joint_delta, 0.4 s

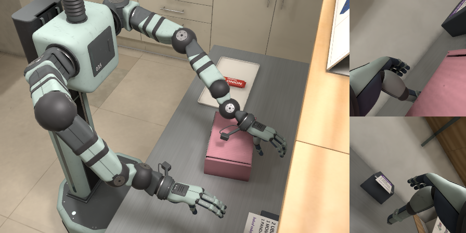R joints 121 42 3 99 -35 40 -58, 635 -342 955, 65 1 -76, 76 0 65, 81, tips 13 -11 103, 18 89 104, 3 90 105, -11 90 102. L joints 87 -4 56 41 14 24 -49, 752 -29 899, 49 -10 -87, -85 15 -50, 62, tips 12 -2 104, 18 -76 105, 3 -77 105, -11 -77 102. Torso joints 729. Base. Camera 752 -837 1779, -28 67 -69, 92 38 -1

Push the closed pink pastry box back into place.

R491499501496493502498500t500500500i500499500m500500500 L520557525651501589489501t500500500i500500500m500500500r500500500 T504
